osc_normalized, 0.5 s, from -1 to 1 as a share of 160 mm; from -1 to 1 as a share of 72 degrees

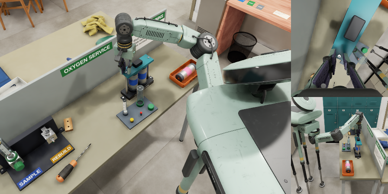R 616 299 194, 0 1 -100, -55 -83 -1, 19. Base. Camera -168 407 961, 61 -16 -78, -23 -97 3

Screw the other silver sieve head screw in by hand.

[0.007, -0.001, 0.002, 0.000, -0.002, 0.829, 0.68, 0.000, 0.000, 0.000]
